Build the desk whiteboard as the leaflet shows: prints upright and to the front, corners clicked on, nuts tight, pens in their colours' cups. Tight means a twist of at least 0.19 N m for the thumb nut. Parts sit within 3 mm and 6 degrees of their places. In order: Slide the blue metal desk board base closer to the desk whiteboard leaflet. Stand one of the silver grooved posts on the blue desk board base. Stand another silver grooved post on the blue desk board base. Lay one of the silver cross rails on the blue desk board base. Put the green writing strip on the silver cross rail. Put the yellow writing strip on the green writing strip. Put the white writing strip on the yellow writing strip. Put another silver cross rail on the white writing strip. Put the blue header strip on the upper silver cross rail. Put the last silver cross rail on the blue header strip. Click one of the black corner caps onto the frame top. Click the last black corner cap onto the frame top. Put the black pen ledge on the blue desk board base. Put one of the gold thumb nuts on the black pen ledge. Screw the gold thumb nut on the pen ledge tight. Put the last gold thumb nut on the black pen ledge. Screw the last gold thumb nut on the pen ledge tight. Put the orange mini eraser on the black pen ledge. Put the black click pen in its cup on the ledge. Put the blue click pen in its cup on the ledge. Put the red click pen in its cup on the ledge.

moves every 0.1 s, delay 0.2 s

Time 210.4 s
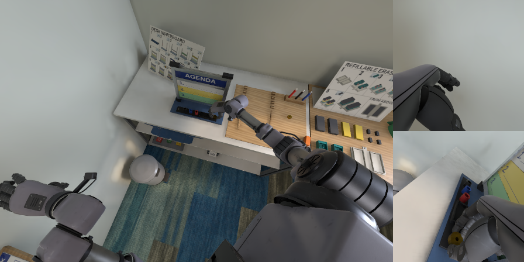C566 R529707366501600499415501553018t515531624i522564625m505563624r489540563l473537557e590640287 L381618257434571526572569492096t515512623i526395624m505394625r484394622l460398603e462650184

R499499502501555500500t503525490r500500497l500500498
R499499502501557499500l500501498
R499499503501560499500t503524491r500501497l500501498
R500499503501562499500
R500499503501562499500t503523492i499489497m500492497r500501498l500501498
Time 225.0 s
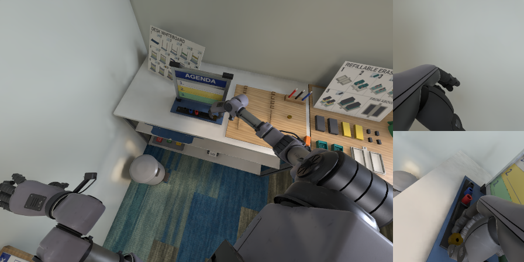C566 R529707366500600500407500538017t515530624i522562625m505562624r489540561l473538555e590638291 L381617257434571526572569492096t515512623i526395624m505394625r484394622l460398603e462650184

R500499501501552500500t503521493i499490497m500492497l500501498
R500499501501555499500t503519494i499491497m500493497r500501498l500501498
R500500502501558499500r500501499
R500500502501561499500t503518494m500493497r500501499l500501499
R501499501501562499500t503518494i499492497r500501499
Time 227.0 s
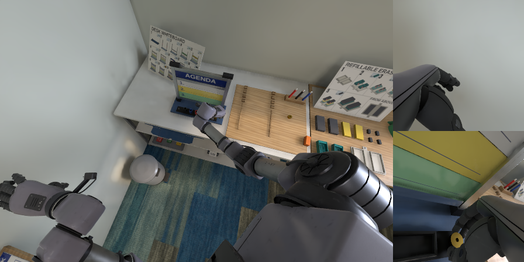C566 R529707366500600499561501579024t515526623i522566625m505566624r488543556l472540551e557649278 L381617257434571526572569492096t515512623i526395624m505394625r484394622l460398603e462650184

R500500500500438501500i500503500m500502500r500497507l501498506
R500500500500441501500m500501500r500499506l500499505
R500499501500443502500m500501500
R500498500500445502500t500504500i500498500m500498500r500501503l500500502
R500498500500447502500t500506500i500495500m500496500l500500501
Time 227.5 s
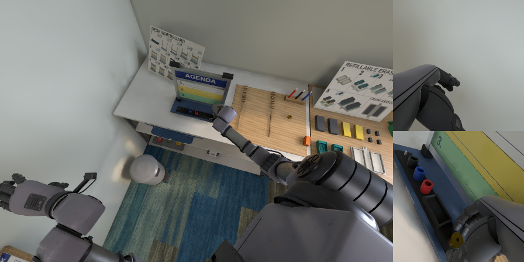C566 R529707366501600499457502590034t515522624i523571625m505570625r489539565l473538558e583646277 L381617257434571526572569492096t515512623i526395624m505394625r484394622l460398603e462650184

R500499500500449501500
R499498501500462502500t500505500i500496500m500496500
R499498501499476502500t500504500i500496500m500496500
R499499500499489501500t500500499i500496500m500496500
Rt500507498i500498499m500499499r500500499
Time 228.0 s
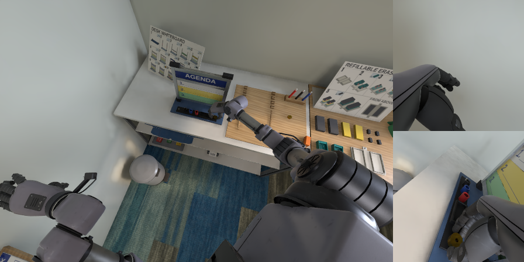C566 R529707366500600500407500536023t515527625i522565625m505565625r489540566l473538559e590638291 L381617257434571526572569492096t515512623i526395624m505394625r484394622l460398603e462650184

R500500501500515500500t501518494i500494498m500495497r500500497l500500498
R500500501500536500500t502529490i499490496m500491495
R499500500500548500500t503534486i499485495m500487495r500500497l500500497
R499500501501552500500t504533486i499484494m500487494r500500497
R499499502501554500500m500486494l500500498
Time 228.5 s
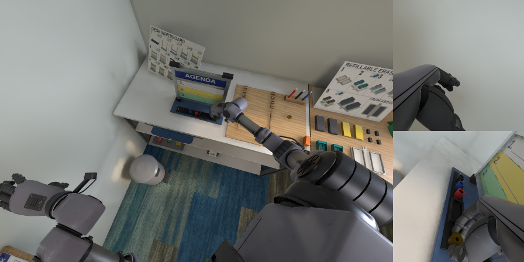C566 R529707366501600499428501569017t514531624i522563624m505563624r489540563l473538557e589642283 L381618257434571526572569492096t515512623i526395624m505394625r484394622l460398603e462650184

R499499502501557500500t506531487i499485495m500487495r500500497l500500498
R500500502501559499500t506528488i499486495m500488495r500501497l500500498
R500500502501560499500t505526490i499488496m500490496l500501498
R500499502501561499500t504524492i499489497m500491497r500501497l500501498
R500499501500563498500t504522492i499490497m500492497l500501498
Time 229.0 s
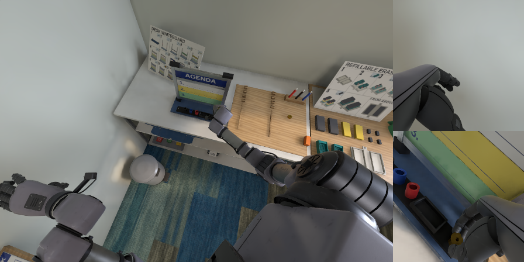C566 R529707366499600499523501597017t515530624i522563624m505562624r488541558l473538554e568650274 L381617257434571526571569492096t515512623i526395624m505394625r484394622l460398603e462650184

R501500501500562498500t504520493i499491497m500493497r500501498l500501498
R501500501500561498500t503519494i499491497m500493497
R501499500500556499500t503518495i499492498m500494498r500501499l500501499
R501499500500539499500t503519494l500501499
R501499500499522499500t503513496i499494498m500495498
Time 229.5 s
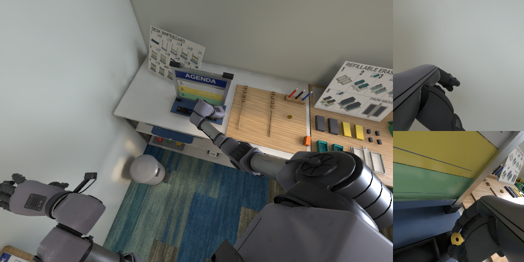C566 R529707366499600500594501533018t515530624i522563625m505563624r488542556l472539551e546645285 L381617257434571526571569492096t515512623i526395624m505394625r484394622l460398603e462650184

R501499500499509499500t501504499i500498499m500498499l500499500
R501500500499498499500t500499500i500500499m500500499l500499501
R500500500500474500500i500501500m500501500
R500500500500452500500t500500499i500501500m500501500
R501501499500441500500t500499500i500501500m500501500
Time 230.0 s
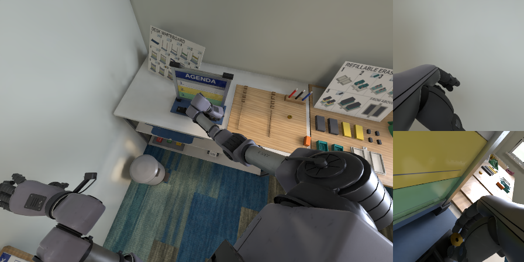C566 R529707366500600500599500511021t515528624i522564625m505564624r488543555l472539551e539640293 L381617257434571526572569492096t515512623i526395624m505394625r484394622l460398603e462650184

R500501500500438500500t500497500i500503500m500503500
R500500501500439501500t500494500i501506500m500505500r500498504l500499502
R500499500500439501500r500499505l500499505
R500499499501438501500t500497500i500503501m500503501r500500506l500498505
R500500499501438501500r500499506l500499505
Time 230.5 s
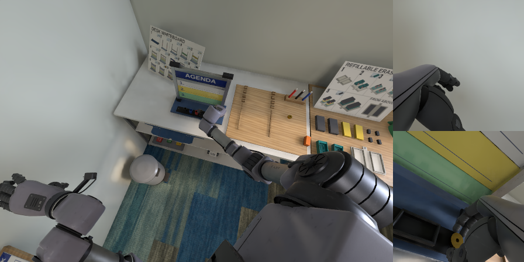C566 R529707366501600499539501592030t515524624i522569625m505568624r488541557l473539553e560650276 L381617257434571526572569492096t515512623i526395624m505394625r484394622l460398603e462650184

R500500500500441502500t500501500r500499505
R500499501499443502500t500502500i500498500m500499500r500499504l500500502
R500498501499447502500t500505500i500495500m500495500
R500499500499448501500i499494500l500500501
R500499500500457502500t500504500i499494500m500495500
